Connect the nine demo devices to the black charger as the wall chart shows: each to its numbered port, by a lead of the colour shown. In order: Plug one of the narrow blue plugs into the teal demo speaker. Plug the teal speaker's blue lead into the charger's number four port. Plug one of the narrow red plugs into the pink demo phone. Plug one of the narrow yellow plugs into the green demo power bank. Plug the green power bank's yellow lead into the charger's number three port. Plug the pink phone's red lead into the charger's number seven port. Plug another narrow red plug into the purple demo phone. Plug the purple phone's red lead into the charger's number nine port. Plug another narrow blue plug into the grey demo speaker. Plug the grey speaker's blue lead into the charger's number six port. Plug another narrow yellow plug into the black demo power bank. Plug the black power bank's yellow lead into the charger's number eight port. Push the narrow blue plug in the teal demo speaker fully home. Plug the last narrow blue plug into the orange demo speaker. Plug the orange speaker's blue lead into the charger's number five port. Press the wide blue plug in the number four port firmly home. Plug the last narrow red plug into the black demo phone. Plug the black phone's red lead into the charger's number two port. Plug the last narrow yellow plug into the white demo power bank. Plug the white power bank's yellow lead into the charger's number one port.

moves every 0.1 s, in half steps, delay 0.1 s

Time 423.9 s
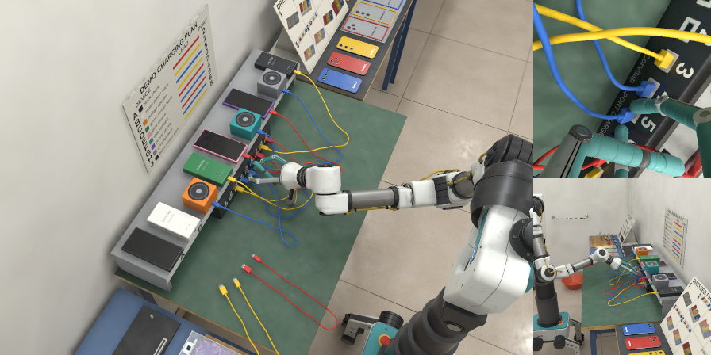C556 R484833485429556544451417527046t500554654i516508700m485508700e625804449

R505498497499496498500
R509498496497494499500
R513498494497490499500
R513498494497490499500
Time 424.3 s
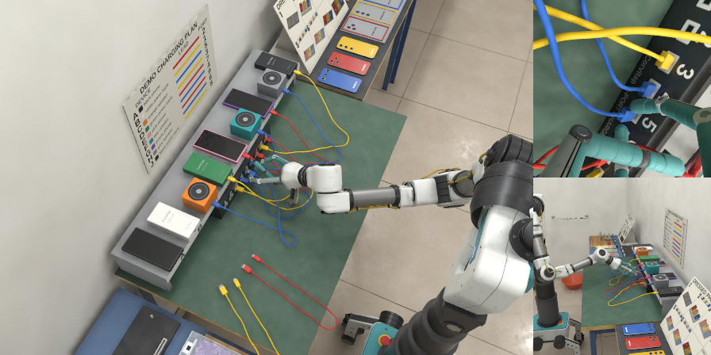C556 R485833484428556541450418526046t500554654i516508700m485508700e627803450

R513502494497490499500
R511504495497492499500i500501500m500501500
hold
hold
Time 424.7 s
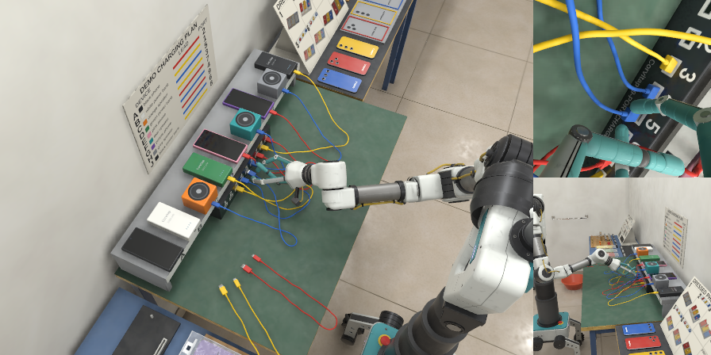C556 R487834484426557536449418525046t500554654i515508700m485509700e630802453

hold
Ri497499501m505497499
R502498499i493496498m507496498
Ri493496498
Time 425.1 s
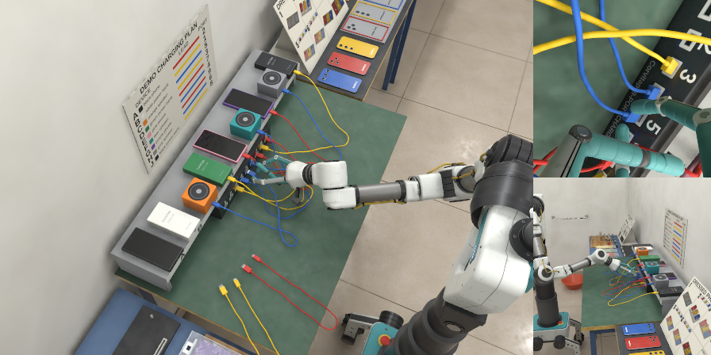C556 R487834483426557536448418525041t500554654i513507700m489507699e630802453

Ri493496497m506496498
Ri494497498m505497498
Ri494497499m505497499
Ri495497499m505497499
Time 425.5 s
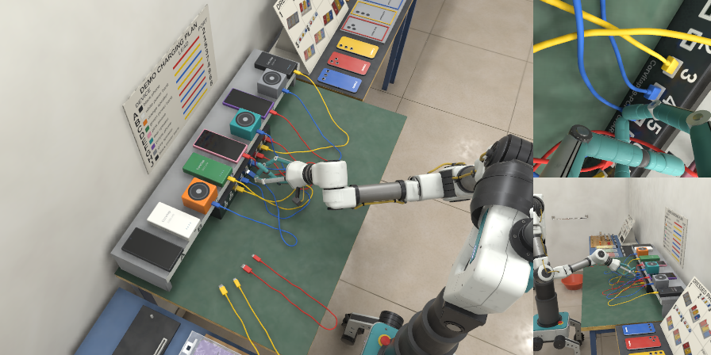C556 R487834484426557536448418525031t500554654i505503697m495503697e630802453

Ri495497499
hold
hold
hold
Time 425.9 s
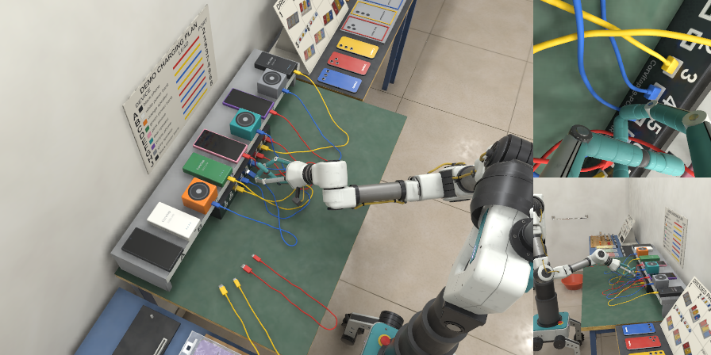C556 R487834484426557536448418525029t500554654i505501698m495501697e630802453

Ri504504501m495504501
hold
Ri504504501m495504501
Ri505503501m495504501
Ri505503501m495504501
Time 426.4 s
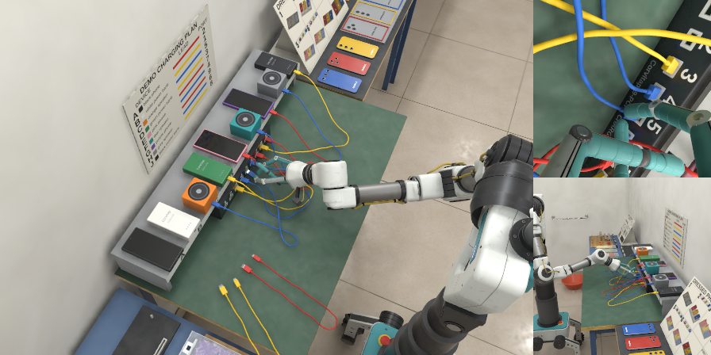C556 R487834484426557536448418525037t500554654i509505699m490505698e630802453

Ri505503501m496503501
Ri504502500
hold
Ri501501500
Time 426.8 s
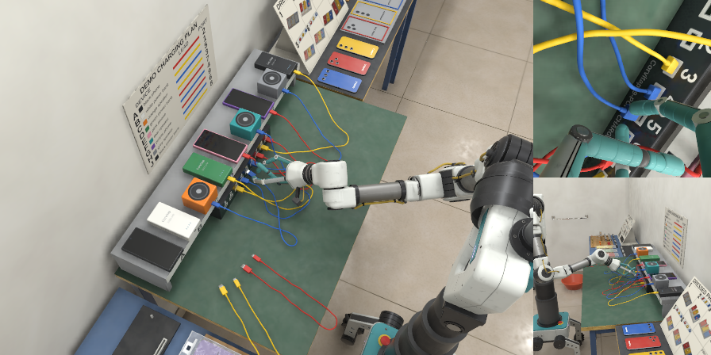C556 R487834484426557536448418525045t500554654i515508699m486508699e630802453

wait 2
R498502494500502500500
R497508492500506500500
R496512491
R497514492500506500500m499500500
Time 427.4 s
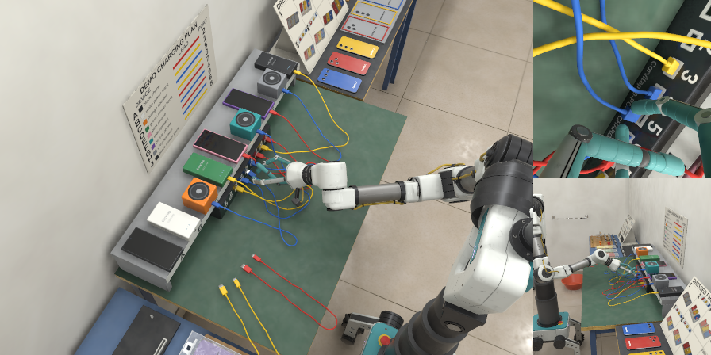C556 R487835483427557537449418526046t500554654i515509699m486509699e629803451

hold
hold
hold
Ri497498501m504497500
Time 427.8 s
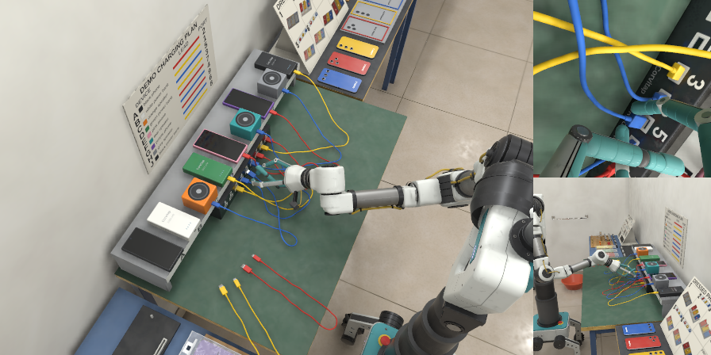C556 R487836483428557539449418527046t500554654i515509699m485509699e629803449

Ri494496498m506496498
Ri494496498m506496498
Ri493496497m506497498
Rm505498499
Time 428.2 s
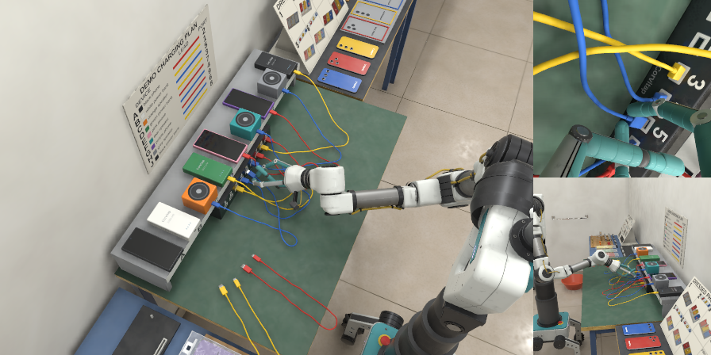C556 R487837483428557539449418527038t500554654i510506698m490505698e629803449

Ri495497499m505498499
Ri496497499m505497499
Ri496498499m505497499
Ri496498499
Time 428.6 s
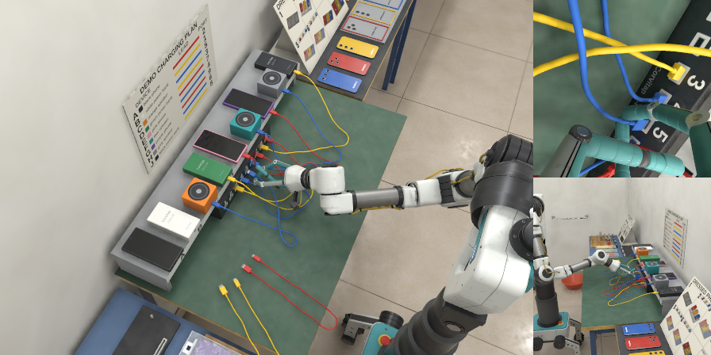C556 R486836483428557539449418527029t500554654i504502697m496502697e629803449

hold
Ri497499500
hold
hold
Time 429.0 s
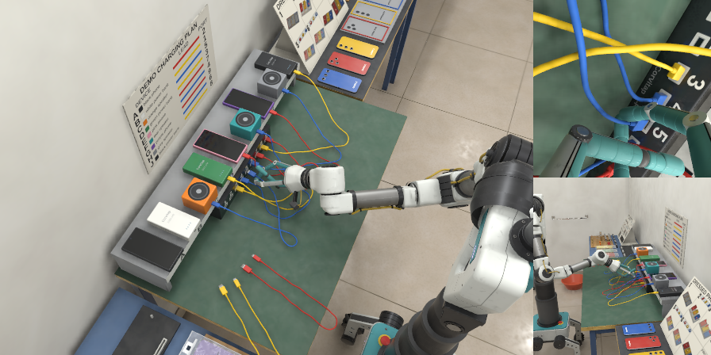C556 R486836483428557539449418527028t500554654i503501697m496500697e629803449

hold
Ri505504501m495505501
hold
Ri505503501m495504501
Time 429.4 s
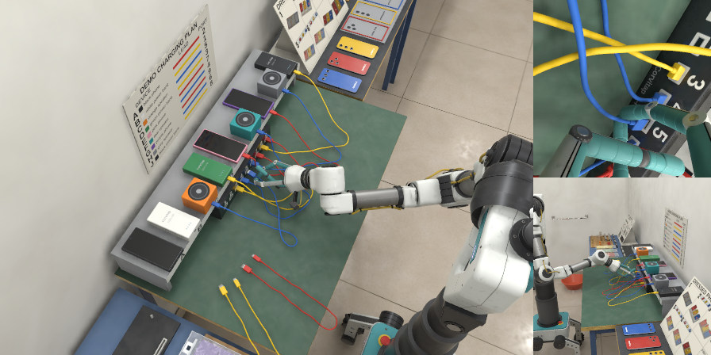C556 R486836483428557539449418527033t500554654i506504698m493503698e629803449

Ri505503501m494504501
Ri505503501m494505502
Ri505503500m494506502
Ri503502500m494507502
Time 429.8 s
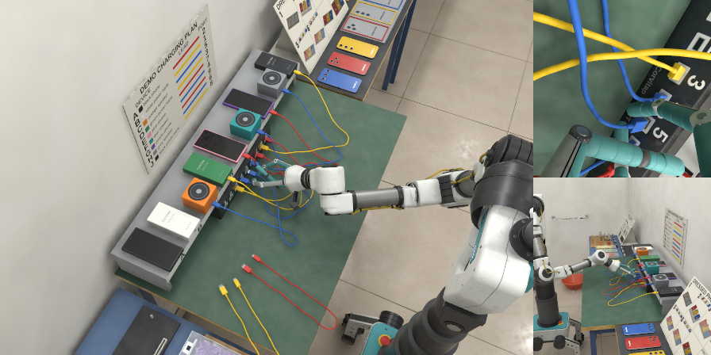C556 R487837483428557539449418527043t500554654i513507699m486507699e629803449

Rm495507501
Rm497505500
Rm501500500
Rm502496499
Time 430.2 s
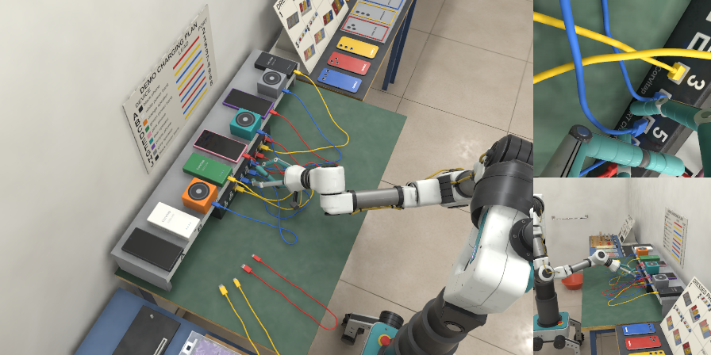C556 R486836483428557539449418527049t500554654i514508699m482514700e629803449

Rm503496499
hold
Rm501499500
hold
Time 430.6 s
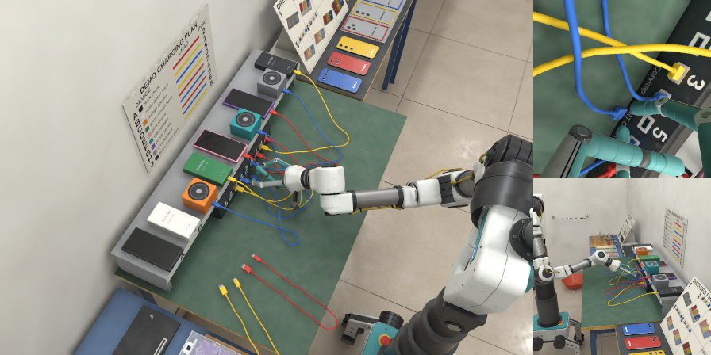C556 R486836483428557539449418527046t500554654i514508699m485510699e629803449

R503500498499502498500
R507502495499504498500
R509504496498506497500
R511506495498506497500
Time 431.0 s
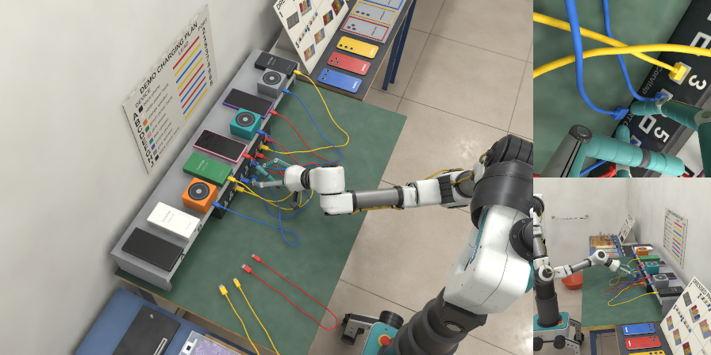C556 R487837483429558539449419528046t500554654i515509699m485509699e628804449

R509506496498506497500
R506510498
R500512500501504497500
R497512502
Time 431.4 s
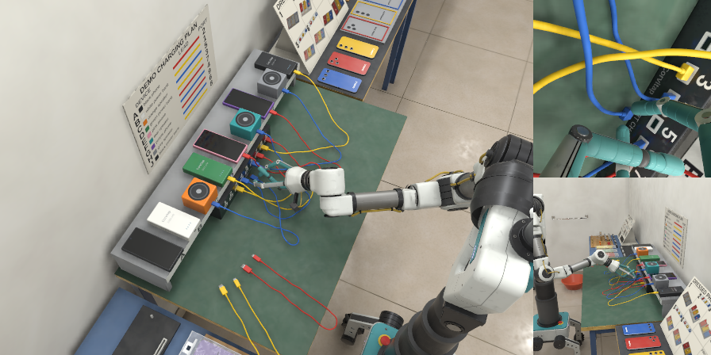C556 R489839483431560541449420531046t500554654i515509699m485509699e628804447

R494508502
R496504501500500500500
hold
hold
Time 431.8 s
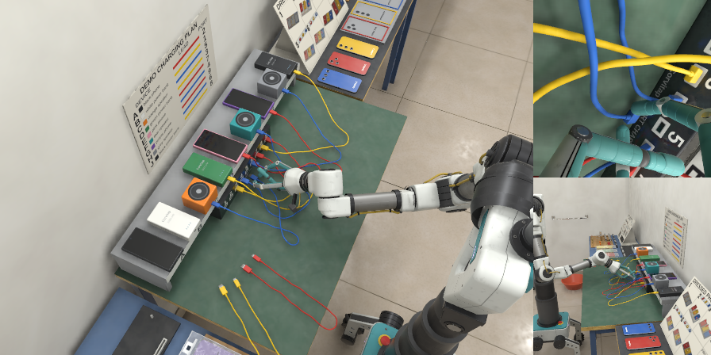C556 R488840483432560541449420531046t500554654i515509699m485509699e627805447

hold
Ri495496499m506496499
hold
Ri495496499m506496498
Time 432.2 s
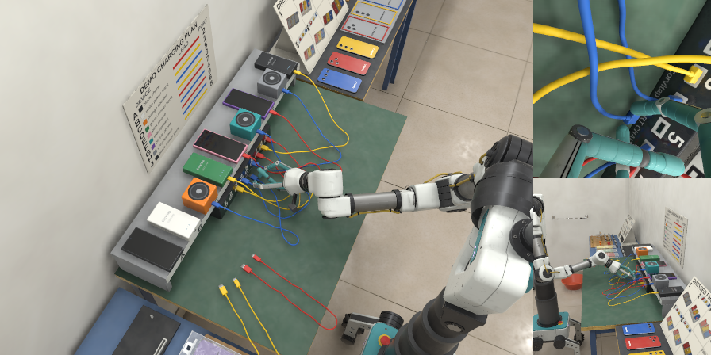C556 R488840483432560541449420531042t500554654i512508699m488508699e627805447

Ri495497499m506496498
Ri494496498m506496498
Rm506496498
Ri494497498
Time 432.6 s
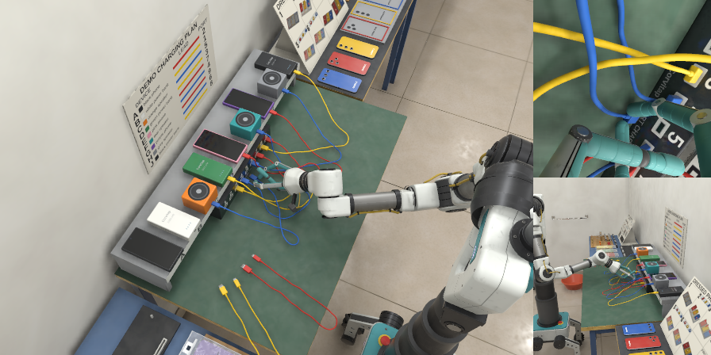C556 R488840483432560541449420531039t500554654i511506699m490505698e627805447

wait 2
R503500498
R505500497
R507500493
R509500492
R510498490
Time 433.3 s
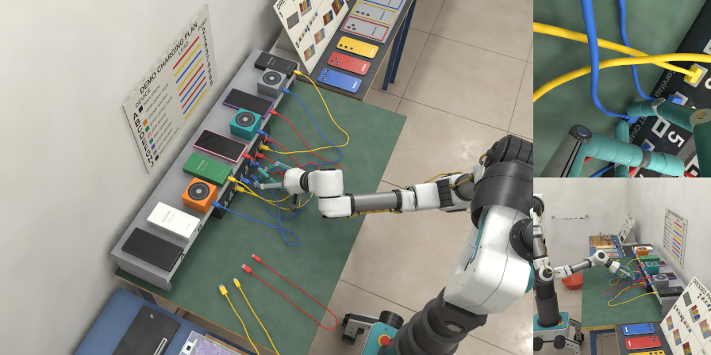C556 R488840483432560541449420531039t500554654i511506699m490505698e628805447

R512498489
R514498488502502503500
R514500488503504505500
R515500487503504505500
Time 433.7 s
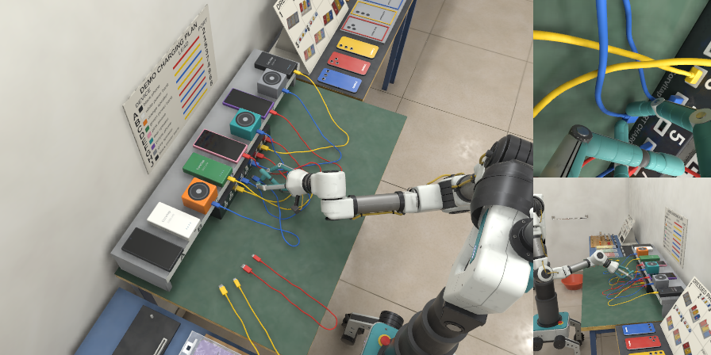C556 R490840482431559542450419531038t500554654i511505699m490505698e630805445

R514500488503504505500
R514500488505504507500
R514500488505504507500
hold
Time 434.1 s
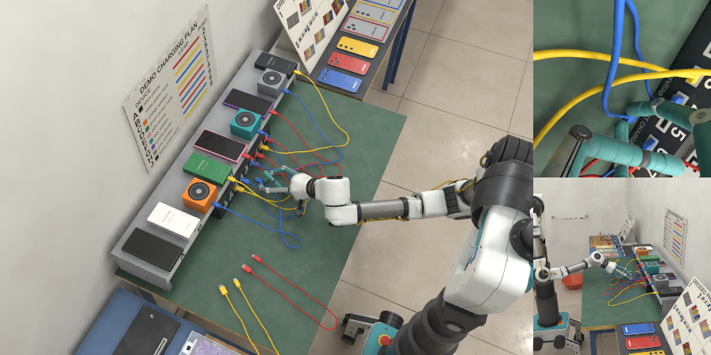C556 R493840480430556545453417530038t500554654i511505699m490505698e633807441

hold
R501498497
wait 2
Ri504502499m497502499
Ri503502499
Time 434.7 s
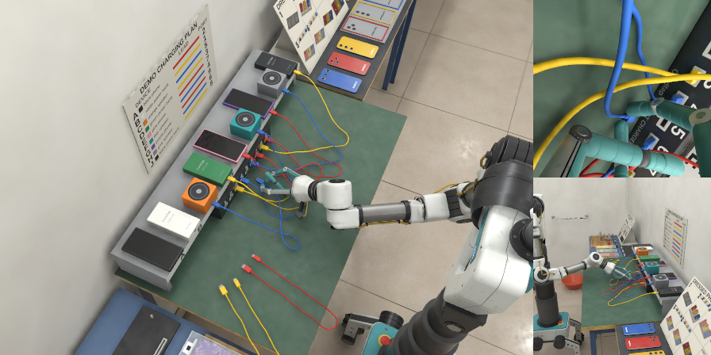C556 R493840480430555546454416530038t500554654i511505699m490505698e633807440

Ri503502499
Ri503502501m495503501
Rm497502502
Ri501501501
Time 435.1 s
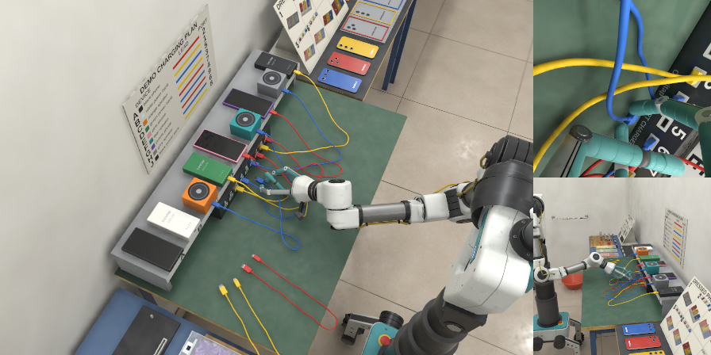C556 R493840480430555546454416530045t500554654i515507698m485507698e633807440

Ri500501501m500501501
hold
Ri500501501
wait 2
R497496502500504500500
R493494505500508500500
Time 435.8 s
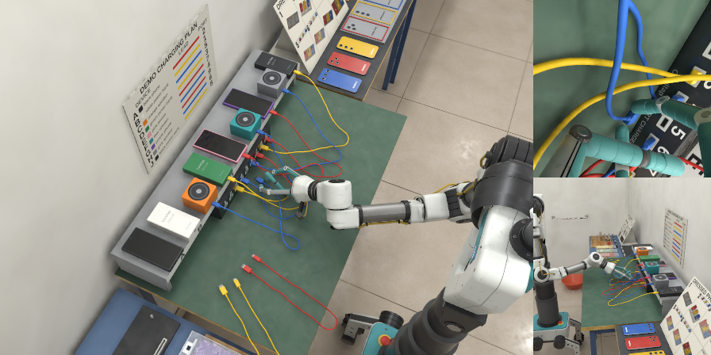C556 R493840480430555546454416530046t500554654i515508700m485509699e633807440

R487492509500510500500
R485494510500508500500
R485498510
R490504510
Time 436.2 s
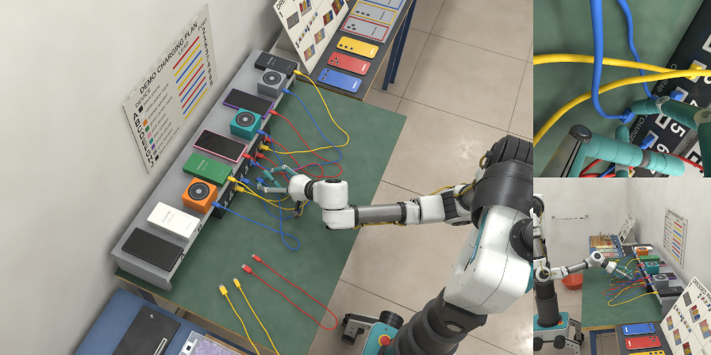C556 R491840482433555549456416533047t500554654i515509700m485509699e629808438

R493504505
hold
hold
hold
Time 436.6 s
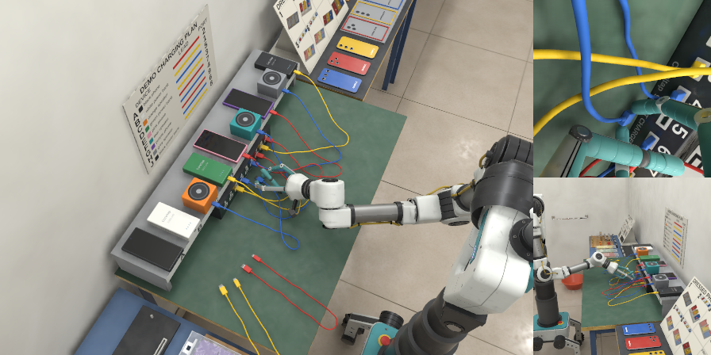C556 R490840483433555550456416533046t500554654i515509700m485509699e628808438

Ri494497500m506497500
hold
hold
Ri493496499m507496500
Ri490495497m509496499
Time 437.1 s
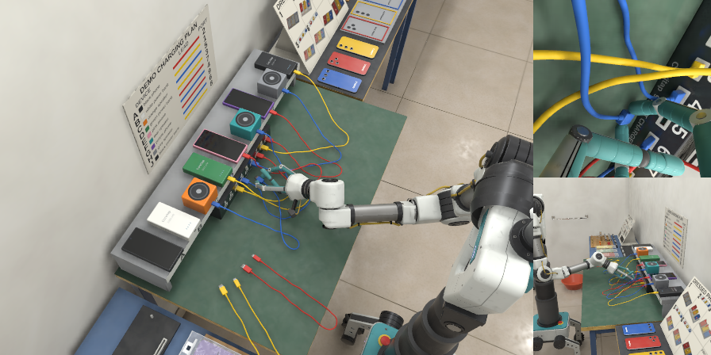C556 R490840483433555550456416533042t500554654i513507701m487507700e628808438

Ri487494496m510496498
Ri485494495m513495496
Ri485495495m514495495
Ri485497495m515496495
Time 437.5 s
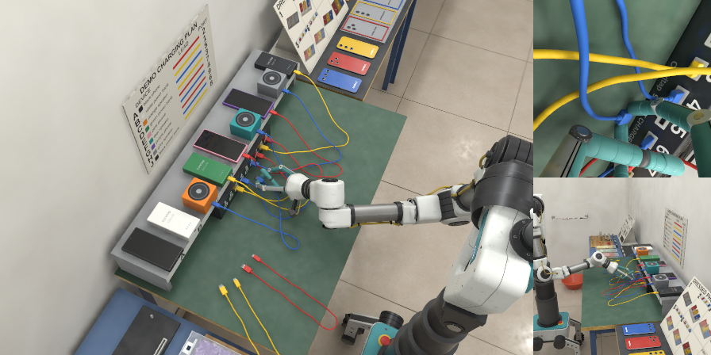C556 R490840483433555550456416533041t500554654i512505700m488506701e628808438

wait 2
R501488497e501496512
R499474498500498500500e501494519
R497470499500494500500e505490528
R497474502500490500500
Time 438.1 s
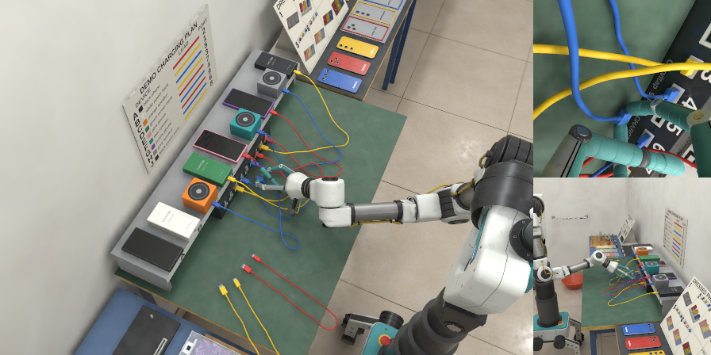C556 R489837483432555549456416532040t500554654i511505700m487505701e628807440

R497480502500486500500
R495482503500486500500
R495484503500486500500
R494482502500486500500
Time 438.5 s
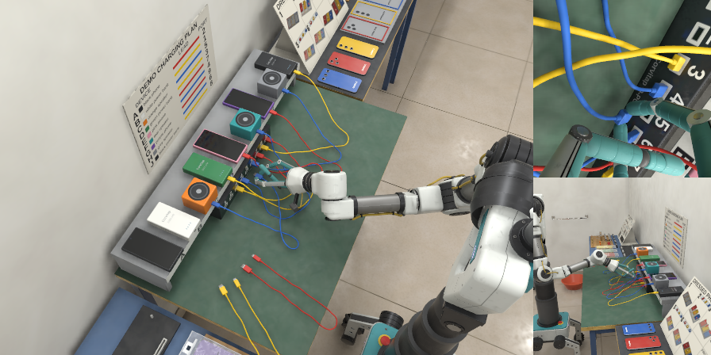C556 R488835483429555543453416529040t500554654i511505700m487505701e630805446

R494482502500486500500
R496486501500486500500
R497490499
hold
